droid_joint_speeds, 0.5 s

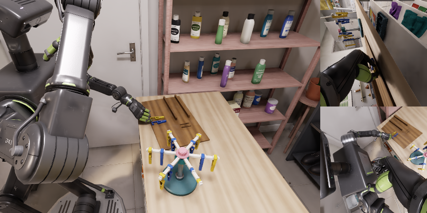R joints 114 38 -55 106 -25 100 -111, 173 -91 526, -82 1 -57, 42 68 -60, 49, tips 15 15 124, 21 79 125, 4 79 125, -12 80 122, -27 82 110. L joints -23 50 -6 122 43 -24 -68, 411 278 19, 77 21 -60, -26 97 1, 6, tips 15 -32 124, 15 -63 125, 7 -43 71, -10 -40 63, -21 -39 57. Torso joints 456. Base. Camera 437 -623 759, 3 81 -59, 100 -2 2

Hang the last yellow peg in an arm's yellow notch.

[0.00, 0.00, 0.00, 0.00, 0.00, 0.00, 0.00, 0.48, 0.000, 0.000, 0.000, 0.000, 0.000, 0.000, 0.000, 0.000, 0.000, 0.000, 0.000, 0.000, 0.000, 0.000, 0.000, 0.41, -0.06, 0.11, 0.37, -0.01, -0.96, 0.52, 1.00, 0.000, 0.000, 0.000, 0.000, 0.004, 0.001, 0.000, 0.000, -0.010, 0.000, 0.000, -0.008, 0.000, 0.000, -0.006, 0.000, 0.000, 0.000, 0.000]
